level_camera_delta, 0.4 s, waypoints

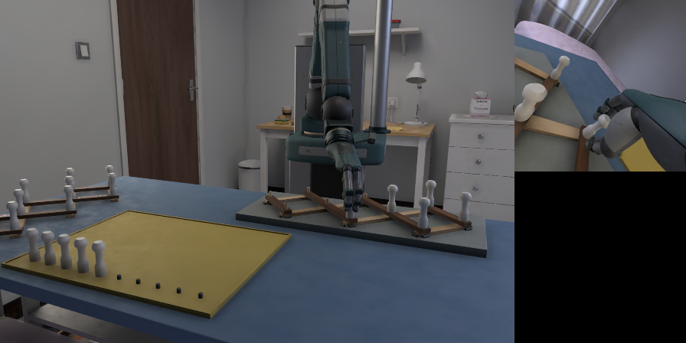R 199 280 922, -1 99 -15, -5 -15 -99, 33, tips 15 22 124, 25 71 126, 7 68 124. Base. Camera 1127, 0 22 98, 100 1 0

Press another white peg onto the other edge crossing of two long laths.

R500482499500500500501t500501500i499500500m500503501 B500500500
